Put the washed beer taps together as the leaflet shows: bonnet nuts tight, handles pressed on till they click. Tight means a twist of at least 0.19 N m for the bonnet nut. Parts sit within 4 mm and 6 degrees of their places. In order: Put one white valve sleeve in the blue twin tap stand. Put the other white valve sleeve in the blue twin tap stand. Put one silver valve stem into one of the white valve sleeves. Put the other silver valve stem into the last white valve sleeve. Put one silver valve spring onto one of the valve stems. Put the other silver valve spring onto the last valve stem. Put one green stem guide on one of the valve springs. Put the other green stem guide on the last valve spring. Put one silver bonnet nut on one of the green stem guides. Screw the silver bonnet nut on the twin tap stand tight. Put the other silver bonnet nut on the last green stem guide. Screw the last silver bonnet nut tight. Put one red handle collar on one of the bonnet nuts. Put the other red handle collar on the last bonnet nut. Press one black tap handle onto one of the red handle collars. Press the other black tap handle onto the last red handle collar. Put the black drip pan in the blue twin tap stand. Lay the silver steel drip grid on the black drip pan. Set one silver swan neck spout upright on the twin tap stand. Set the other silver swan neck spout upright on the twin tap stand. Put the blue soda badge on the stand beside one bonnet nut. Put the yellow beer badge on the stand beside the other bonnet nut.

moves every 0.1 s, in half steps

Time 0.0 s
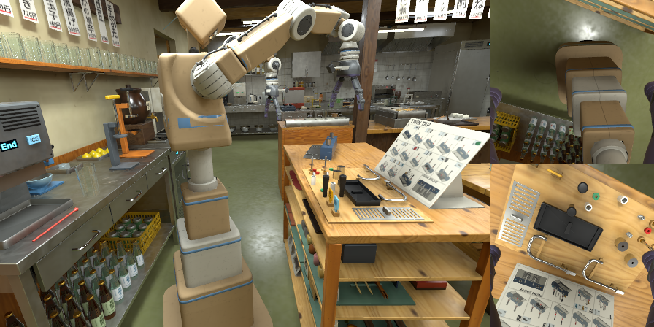C517 R586520477500600500466500594126t500426646i500574647e534455456 L530538563500600500534500406126t500575646i500426647e485454593

R494498499 L496498499
hold
L496498497
L497500493498498500500
L496504487494498499500
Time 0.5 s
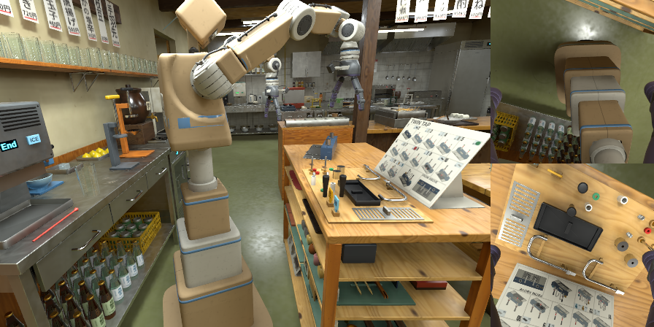C517 R586520477500600500466500594126t500426646i500574647e534455456 L530538561500600499534499406126t500575646i500426647e485454593

L495506483492498500500
L492508478492498500500
L493508472490496500500e511522506
L493508466487494502500e515528509
L493508464485494501500e515528509
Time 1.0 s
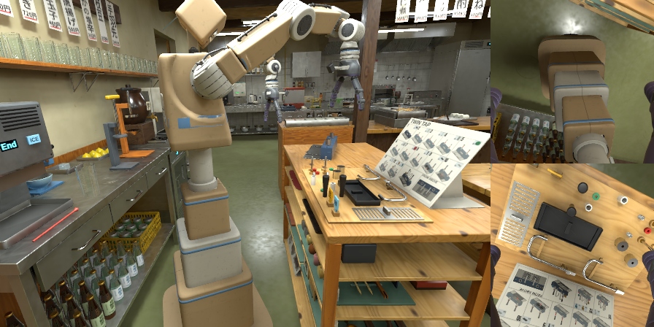C517 R586520477500600500466500594126t500426646i500574647e534455456 L529541554499599489538490408126t500575646i500426647e487459595

L492508460484492501500e512530511
L491508453481490502500e512534511
L491506451481490504500e514538511
L492502449477488504500e513540515
L492500447475484503500e511544518
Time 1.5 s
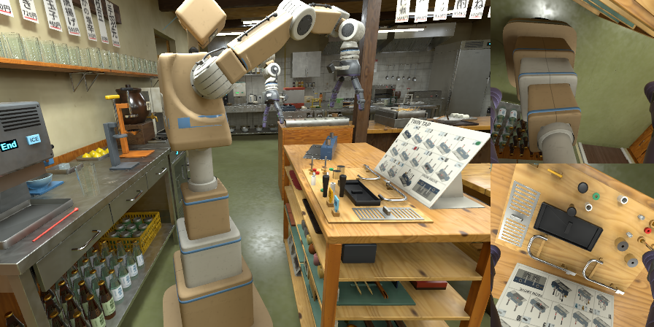C517 R586520477500600500466500594126t500426646i500574647e534455456 L528543540499596471548475416126t500575646i500426647e490468599

L493496445475482505500e509546518
L493490445472482507500e509552518
L496484448470478506500e506556520
L498480449468474508500e504560521
L501474453465472511500e500560520
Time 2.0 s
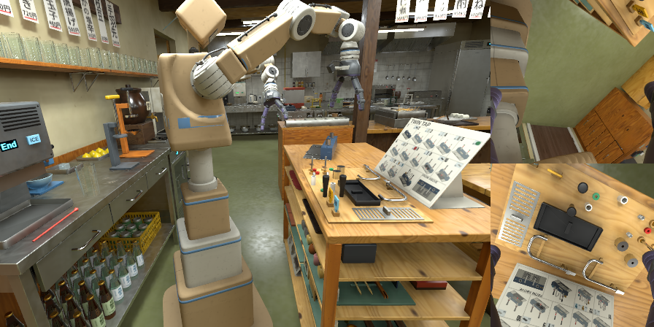C517 R586520477500600500466500594126t500426646i500574647e534455456 L527539524502584445566458438126t500575646i500426647e492482604

L506470460463470513500e496566522
L511464467462466515500e494570521
L517458477460462516500e491570523
L524458491459460520500e481576523
L530456504457456522500e477580522
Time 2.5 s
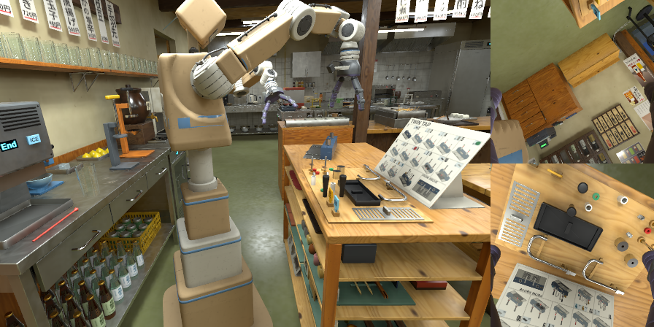C517 R586520477500600500466500594126t500426646i500574647e534455456 L533529518514560421588456482126t500575646i500426647e489500610

L535456519456454524500e471580521
L540460536456450528500e465578520
L544464554453448529500e460578518
L549470573453446531500e451576519
L547480591453444533500e448574514
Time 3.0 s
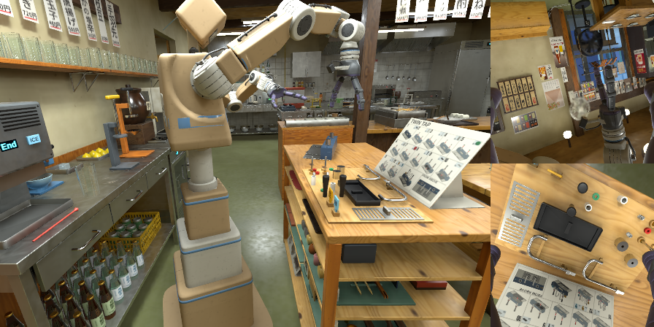C517 R586520477500600500466500594126t500426646i500574647e534455456 L547519532543532415590487541126t500575646i500426647e479521616

L546486607453442531500e443572511
L542492625451440529500e437568508
L535496640452440527500e436562504
L523500649455442522500e437556500
L514504666455440520500e433554497
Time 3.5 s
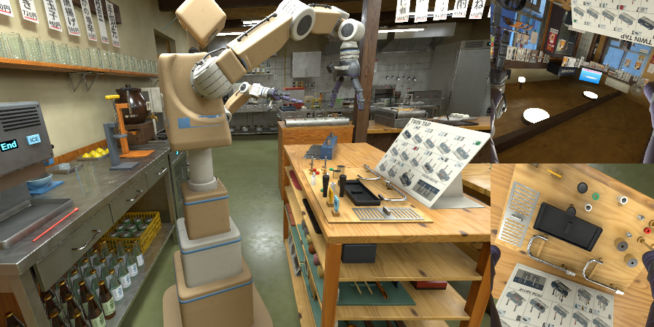C517 R586520477500600500466500594126t500426646i500574647e534455456 L557518572579514440552536577126t500575646i500426647e461539618

L500510675456438516500e434548493
L482516682459438512500e433544489
R495500497 L463524695461436511500e431540486
L439534702461432511500e427536486
L412542705463430511500e424532485
